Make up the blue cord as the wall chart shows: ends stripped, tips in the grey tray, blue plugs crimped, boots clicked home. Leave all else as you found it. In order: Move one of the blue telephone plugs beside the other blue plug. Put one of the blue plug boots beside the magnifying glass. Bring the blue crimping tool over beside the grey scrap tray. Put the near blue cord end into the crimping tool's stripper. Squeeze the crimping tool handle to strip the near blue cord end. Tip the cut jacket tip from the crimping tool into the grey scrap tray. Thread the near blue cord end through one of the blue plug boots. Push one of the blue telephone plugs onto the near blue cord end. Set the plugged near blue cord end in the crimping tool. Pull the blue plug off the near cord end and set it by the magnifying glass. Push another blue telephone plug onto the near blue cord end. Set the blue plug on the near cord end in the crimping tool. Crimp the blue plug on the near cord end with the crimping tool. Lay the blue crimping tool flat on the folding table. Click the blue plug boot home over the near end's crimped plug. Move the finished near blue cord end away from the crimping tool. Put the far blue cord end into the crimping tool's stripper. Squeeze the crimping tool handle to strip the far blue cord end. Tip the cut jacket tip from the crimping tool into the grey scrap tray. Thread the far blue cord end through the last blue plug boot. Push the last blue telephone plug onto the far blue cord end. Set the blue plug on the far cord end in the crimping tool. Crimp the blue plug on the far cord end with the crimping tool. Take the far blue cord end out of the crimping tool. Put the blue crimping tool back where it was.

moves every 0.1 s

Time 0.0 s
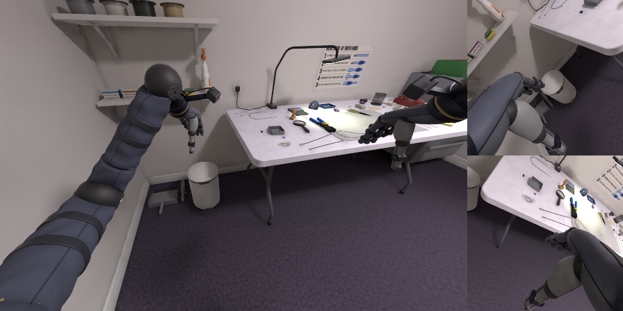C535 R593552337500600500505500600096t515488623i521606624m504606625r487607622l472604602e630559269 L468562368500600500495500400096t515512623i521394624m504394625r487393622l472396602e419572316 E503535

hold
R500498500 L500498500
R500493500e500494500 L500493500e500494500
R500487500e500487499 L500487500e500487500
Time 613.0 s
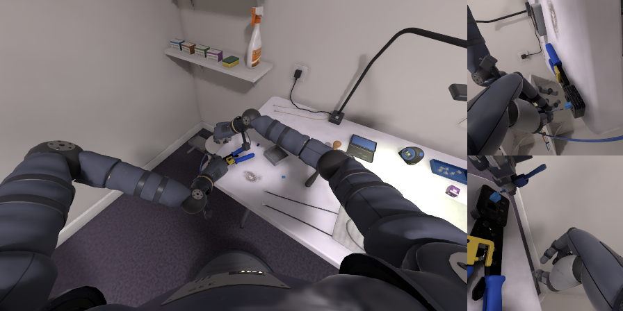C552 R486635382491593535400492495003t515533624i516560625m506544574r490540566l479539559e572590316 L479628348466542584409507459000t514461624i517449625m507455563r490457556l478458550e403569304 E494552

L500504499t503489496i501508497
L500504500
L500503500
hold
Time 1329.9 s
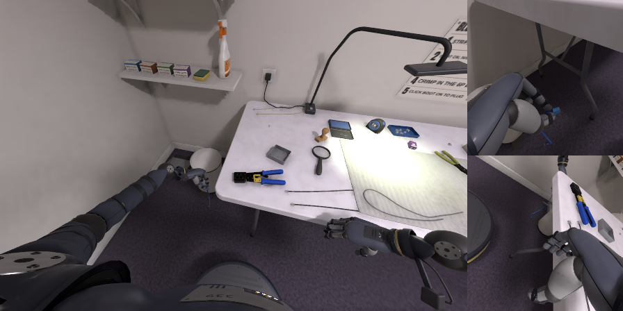C549 R587636283501600504416499554075t515502624i521592625m504592625r488593622l472594608e636544211 L463675358536590475440502420000t516464624i517448625m506455564r490458557l478459552e399609283 E509549

R500478505502499499500 L495460501502505501500t501486495i502514494r500499499
R500479507502499500500 L495461501502505501500
R499480508502500500500 L496461501501504501500t502487496e485481505
R499481509502500499500 L496461501501504501500t502488496i502513495
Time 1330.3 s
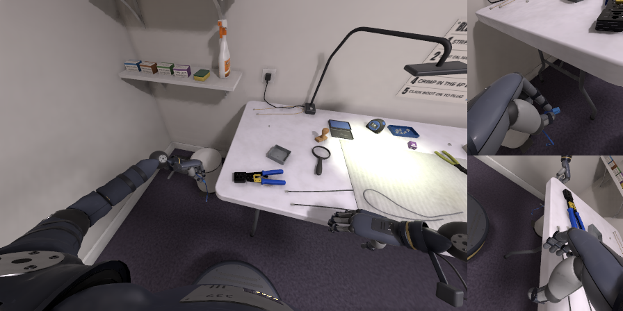C549 R587627286502600507416498553075t515502624i521592625m504592625r488593622l472594608e635542208 L461657358533591475435503424000t516464624i517448625m506455563r490457556l478458551e392602284 E509549

R498482510502499499500 L496460502502504501500t502486495i503514494
R497482511502499500500 L496461502502504501500t501488496i502512495
R496483513502500500500 L497461502502504502500t501493498i501508497
R496485515502500499500 L498461502502504502500t501495499i500506498m500500501
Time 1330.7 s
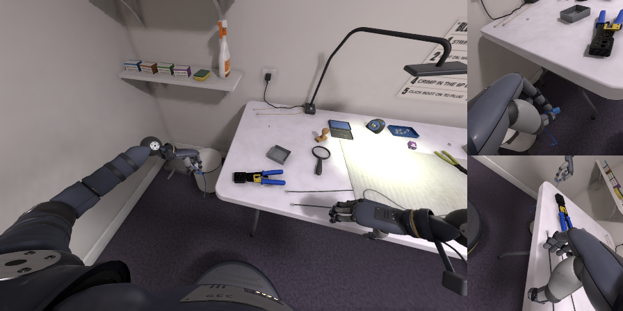C549 R586620291503599510415497553075t515502624i521592625m504592625r488593622l472594608e635542209 L459641359529593476430504428000t516464624i517448625m506455563r490457556l478458551e387595286 E509549

R496486516502499499500 L497460503502504501500t501494498i501507497r500501501l501501501
R495487516502499500500 L498460503502504501500i501507498m500500502
R494488517502499500500 L498460502502504501500
R493489518502500499500 L498461502502504501500
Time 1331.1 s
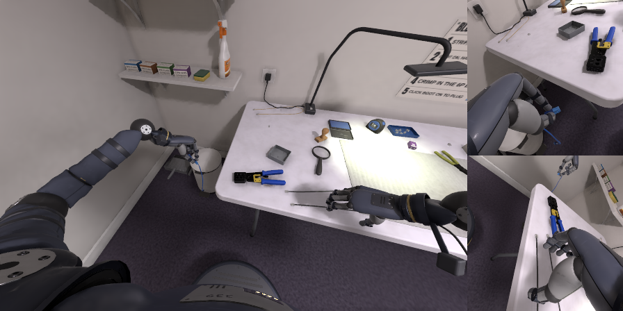C549 R583614298504599513414496552075t515502624i521592625m504592625r488593622l472594608e637545213 L458623360526594478426505433000t516465624i516447626m506455564r490458557l478459552e385589289 E509549

R493490518502500499500 L498461503502504502500t501494499
R493492518502499500500 L499461504502504502500
R493493519502499500500 L499461503502504501500
R492494519502499499500 L500461503501504501500
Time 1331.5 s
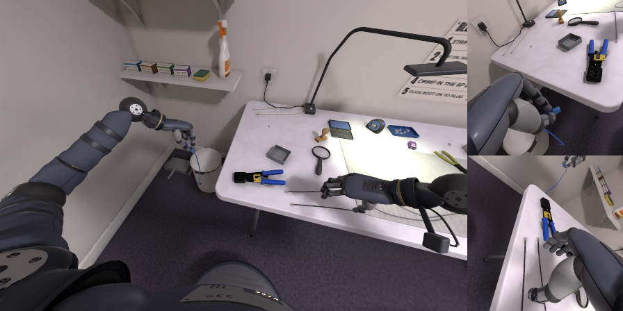C549 R580610306504599516414495551075t515502624i521592625m504592625r488593622l472594608e638550221 L458606361523595480422505437000t516465625i517448626m506455565r490458557l478459552e385583294 E509549

R491494519503499499500 L500460504502504502500
R491495519 L500460504502504502500
R492496519502500499500 L501461504502504501500
R491496519502500499500 L502461505502505501500
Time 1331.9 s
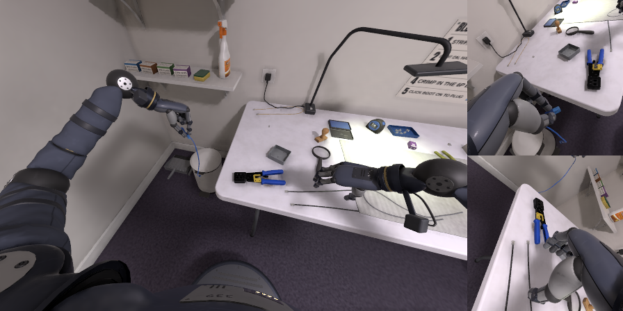C549 R576608315505598519413495550075t515502624i521592625m504592625r488593622l472594608e639555230 L457589363519596481419505442000t517465625i517448626m506455565r490458557l478459552e388578301 E509549

R491497519502499499500 L502461505502505502500
R491497519503499499500 L503461505502504502500
R491498520 L504461505502504501500
R491498519502500500500e497505521 L505461505502504501500e512478517
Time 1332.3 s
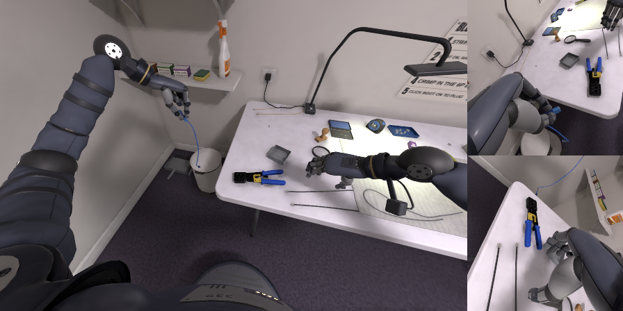C549 R572607324506597522413495549075t515502624i521592625m504592625r488593622l472594608e638559239 L459572365516597483415505448000t517465625i517448626m506455565r490458557l478459552e393570309 E509549

R490498519502499500500 L506462506502504502500
R490498519503499499500 L508462506502504502500
R490500519 L510462506502504501500
R490500519502500500500 L512463507502503501500
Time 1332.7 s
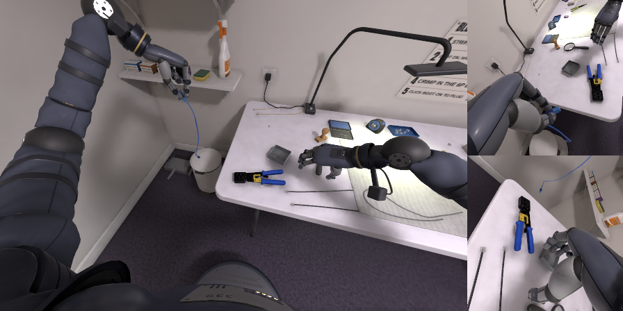C549 R568606332507597525412494548075t515502624i521592625m504592625r488593622l472594608e636562249 L462555368513598485412504454000t517465625i517448626m506455565r490458557l478459552e400560317 E509549

R491499519503499499500 L515465508503503502500
R490499518 L519467508503504502500
R490500519502499499500 L523469508503504502500
R490501519502499500500 L528474509502504502500
